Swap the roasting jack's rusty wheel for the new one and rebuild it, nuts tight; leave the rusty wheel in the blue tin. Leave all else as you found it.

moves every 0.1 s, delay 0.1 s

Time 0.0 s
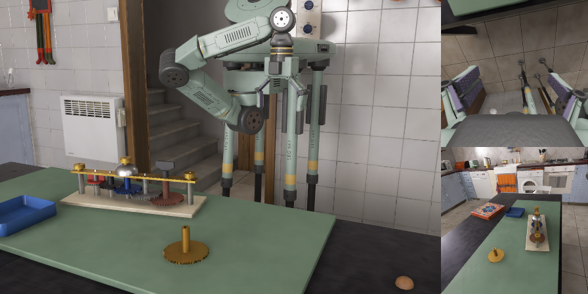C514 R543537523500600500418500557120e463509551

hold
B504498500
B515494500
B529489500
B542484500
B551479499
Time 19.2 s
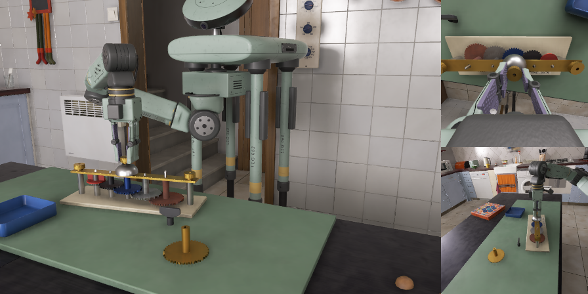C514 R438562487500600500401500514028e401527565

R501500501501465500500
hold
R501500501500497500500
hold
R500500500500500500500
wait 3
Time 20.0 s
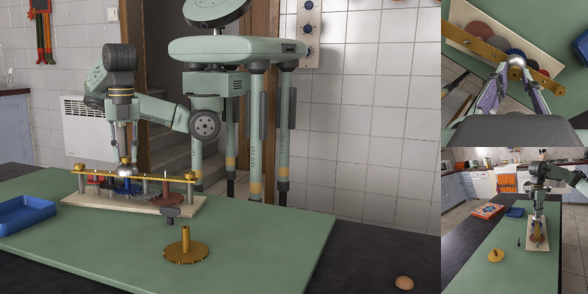C514 R438562486500600500404500473028e400531563

R501500501500523500510
R501500501500546500509
R501500501501557500500
R500499501500558500500e510472512
R500500500500558500500
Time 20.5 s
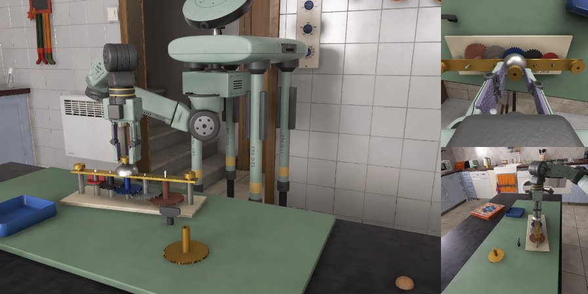C514 R439562487500600500406500535037e401525565

R500500500500558500500e505488506
R500500500500558500500e500500500
R500500500500556500500e500499501
R500499500499557500500e500500501
R500500500499557500500e501499502
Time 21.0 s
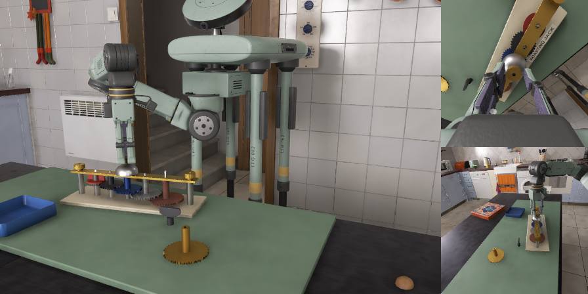C514 R439562487500600500484500599037e404518568

R500500500500558500500e500500501
R500500500500557500500e498504498
R500500500500556500500e499501499
R500500500500558500500e500499500
R501500500500557500500e500500500
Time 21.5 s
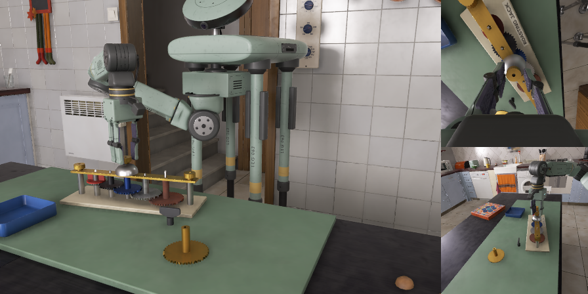C514 R439562487500600500577500564037e404519568

R500500500500558500500e501498501
R500500500500557500500e500500500
R500500500500557500500e499503498
R500500499500557500500e500500500
R500500499500557500500e500500500
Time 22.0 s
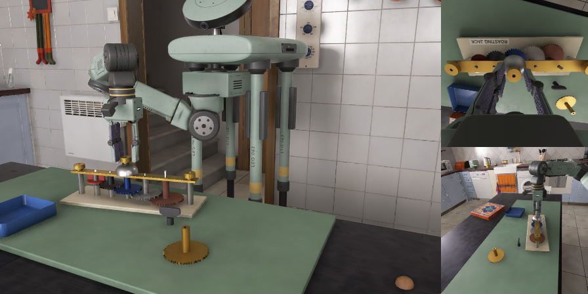C514 R439562487500600500594500465037e404519568

R500500500500557500500e501498501
R500500500500557500500e500500501
R500500500500558500500e500500500
R500500500500557500500e499501500
R500500500500558500500e499502499
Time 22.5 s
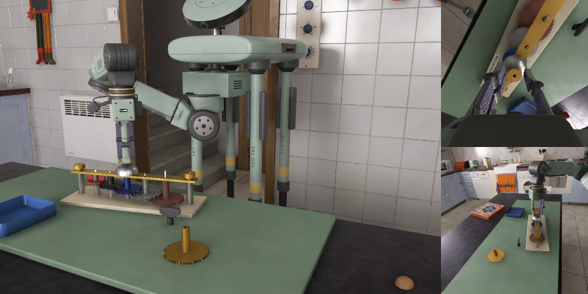C514 R439562487500600500517500401037e404518568

R500500500500557500500e503493503
R500500500500558500500e503494502
R500500500500550500487e503494502
R500500500500511500500
R499500500500469500500
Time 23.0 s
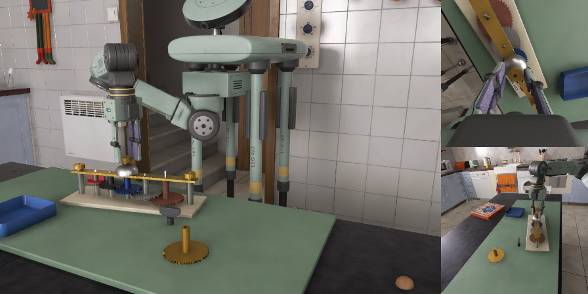C514 R439562487500600500431500428035e405516569

R500500500500447500500e489526489
R501500501500442500500
R501500501500442500500e494518492
R501500501501442500495e497510495
R502500501500441500500e500501499
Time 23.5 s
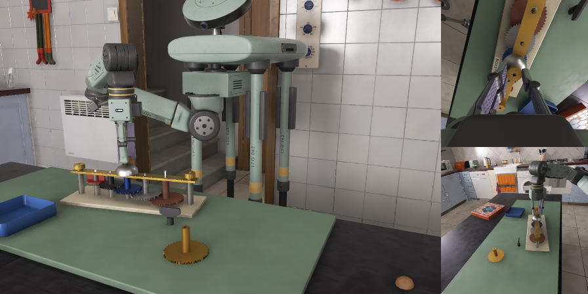C514 R438562486500600499517500401028e401526565

R502500501500441500500e499503499
R502500501501443500500e500500499
R501500501501443500500e500500499
R501500501501441500500e501498500
R501500501501440500500e500499501
